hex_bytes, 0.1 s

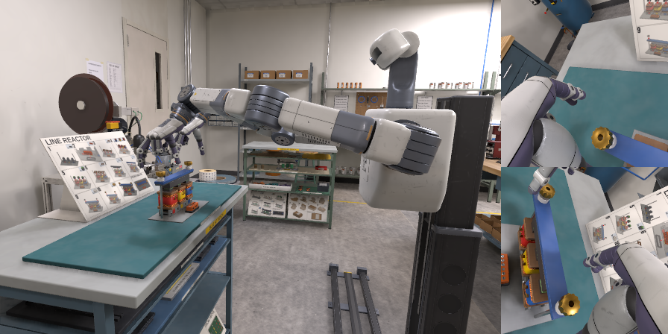R -231 162 1170, 0 100 0, -77 0 -64, 96, tips 15 -12 123, 23 105 125, 6 106 125, -10 40 66, -21 39 60. L -279 161 962, 0 100 0, 82 0 57, 96, tips 15 12 123, 24 -105 124, 6 -107 125, -10 -40 66, -21 -39 60. Base. Camera 1223, 0 18 98, 100 -2 0

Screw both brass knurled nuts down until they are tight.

8008008268008008001DF8008BE81E7FE76880D7FF7878018008008008008008007FF80B8248008008001EA7FF73A81280389280F802886808800800800800800800800800800
